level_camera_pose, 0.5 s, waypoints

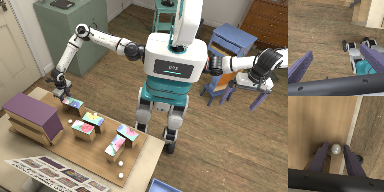R -448 1076 833, 0 100 0, 37 0 93, 42. L 476 639 532, 0 100 0, -99 0 16, 128. Base. Camera 1106, 6 75 65, 100 -8 0
R388769458500600500537500593042 L619660383500600500401500516128 B500500500

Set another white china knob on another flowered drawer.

R388769458500600500536500593000
